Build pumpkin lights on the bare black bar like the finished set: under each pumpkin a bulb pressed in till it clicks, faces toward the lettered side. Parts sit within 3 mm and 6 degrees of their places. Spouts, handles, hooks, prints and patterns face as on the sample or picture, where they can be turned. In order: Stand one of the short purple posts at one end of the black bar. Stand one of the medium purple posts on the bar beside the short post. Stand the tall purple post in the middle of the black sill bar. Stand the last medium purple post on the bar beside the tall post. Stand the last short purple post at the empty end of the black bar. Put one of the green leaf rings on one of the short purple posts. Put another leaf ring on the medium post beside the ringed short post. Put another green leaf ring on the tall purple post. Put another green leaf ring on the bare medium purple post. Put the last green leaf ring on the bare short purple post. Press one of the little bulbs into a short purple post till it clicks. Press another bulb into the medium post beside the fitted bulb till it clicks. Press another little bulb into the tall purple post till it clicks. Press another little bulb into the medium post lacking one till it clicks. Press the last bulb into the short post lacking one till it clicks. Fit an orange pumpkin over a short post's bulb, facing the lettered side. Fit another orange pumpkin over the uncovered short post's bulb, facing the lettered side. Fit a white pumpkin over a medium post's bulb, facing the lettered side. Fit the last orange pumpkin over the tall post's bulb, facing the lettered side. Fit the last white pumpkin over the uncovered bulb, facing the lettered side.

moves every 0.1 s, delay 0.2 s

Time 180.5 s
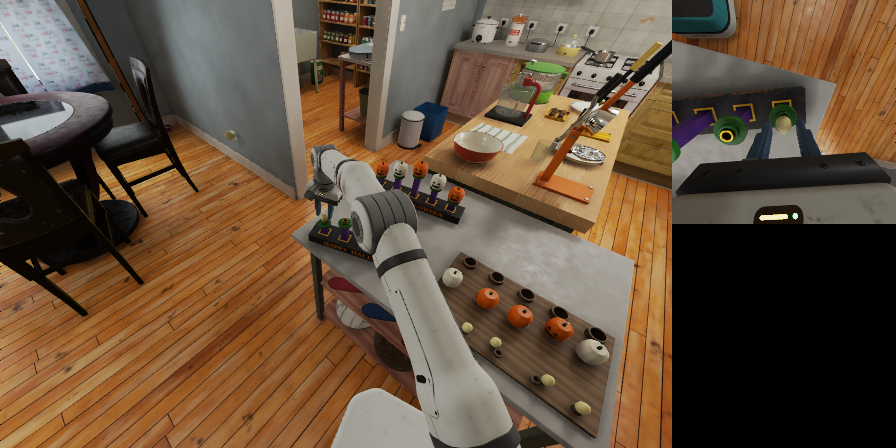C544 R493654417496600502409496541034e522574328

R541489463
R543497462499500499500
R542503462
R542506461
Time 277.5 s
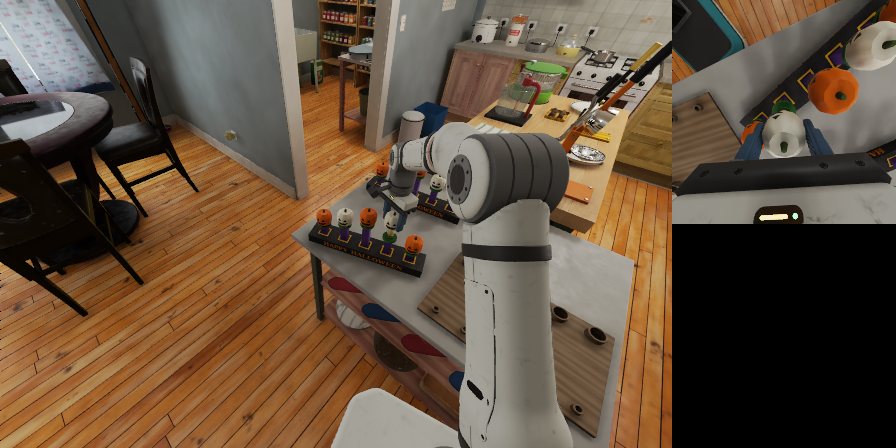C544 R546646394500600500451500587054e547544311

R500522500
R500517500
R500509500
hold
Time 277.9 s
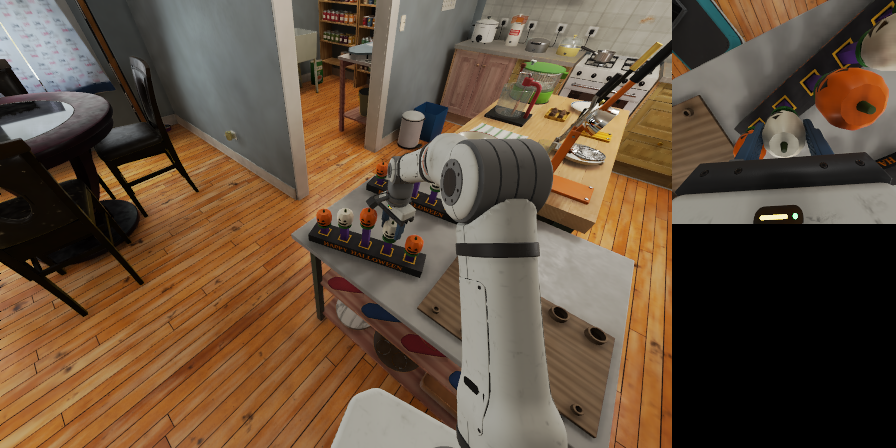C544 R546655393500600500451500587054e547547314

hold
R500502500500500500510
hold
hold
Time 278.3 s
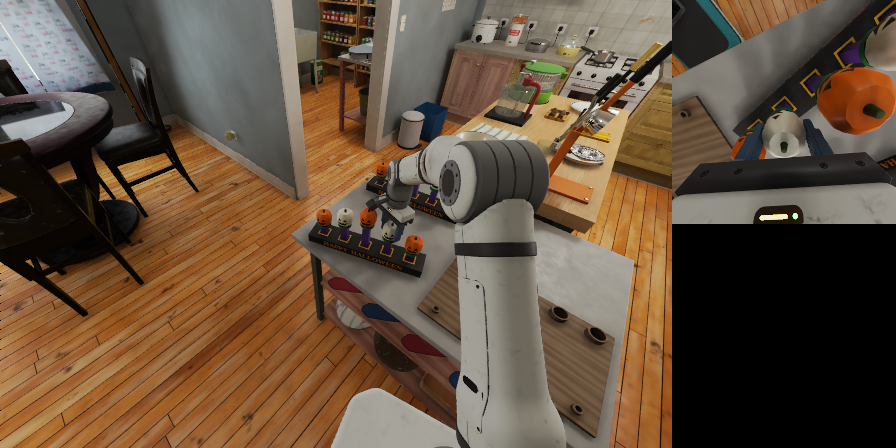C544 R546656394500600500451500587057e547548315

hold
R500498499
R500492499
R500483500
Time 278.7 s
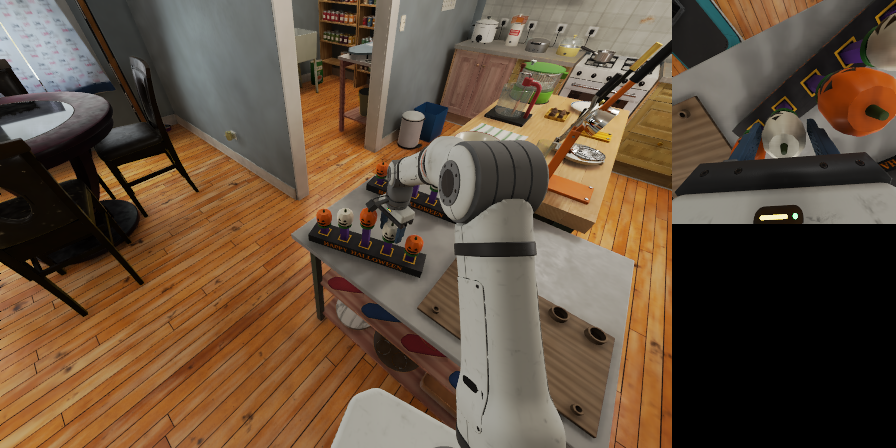C544 R546656394500600500451500587064e547548315

R499470500
R497459498
R492453493
R486450489
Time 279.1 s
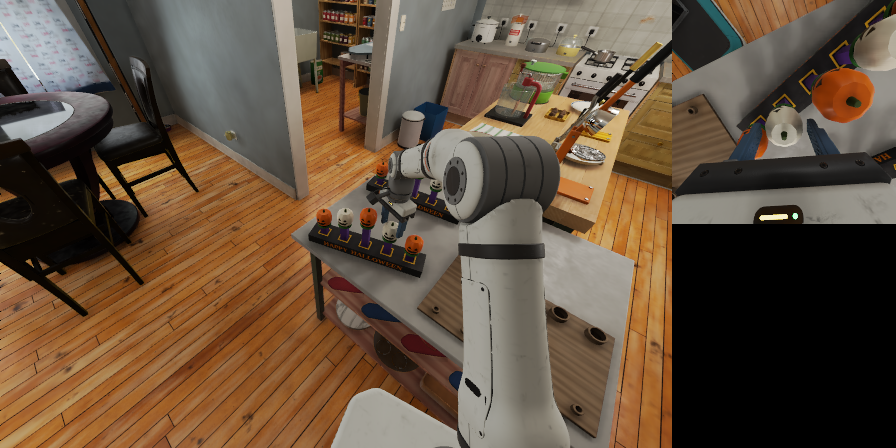C544 R546645393500600500451500587064e547543310

R481451486
R478453484
R477458483
R478465483
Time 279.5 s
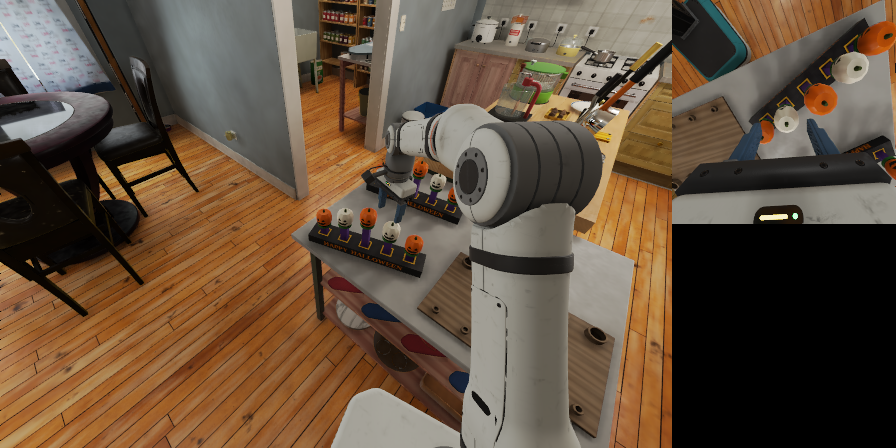C544 R539625388500600500452500587064e545535300

R481484486
R486503489
R492514494
R497513498
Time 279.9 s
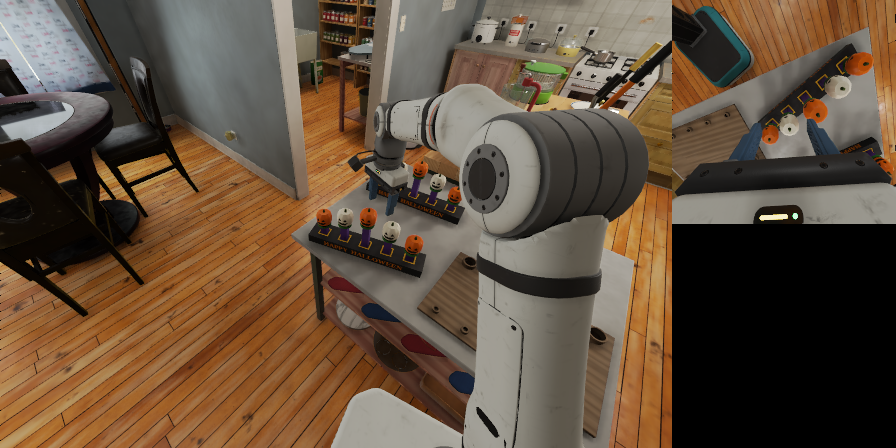C544 R531618382501600500451500587064e542531294

R499508499
R500503500
hold
hold
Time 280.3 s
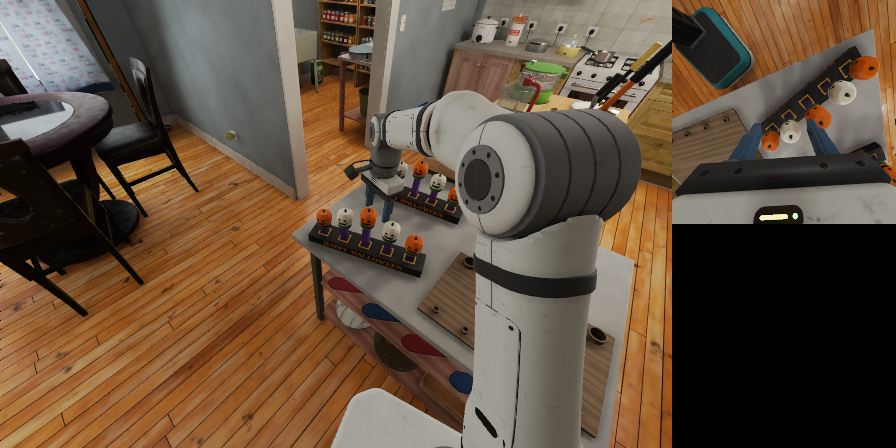C544 R530621382500600500451500587064e542531295

R500500500
hold
hold
hold
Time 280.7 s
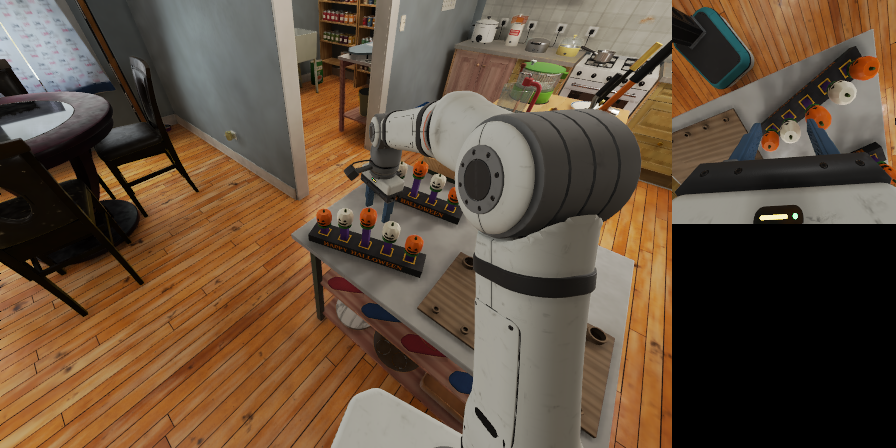C544 R530621382500600500451500587064e542531295

hold
hold
hold
hold
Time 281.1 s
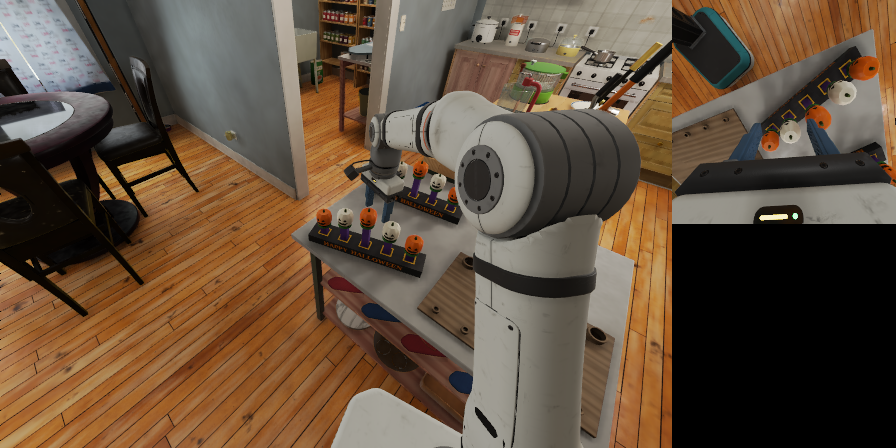C544 R530621382500600500451500587064e542531295

done
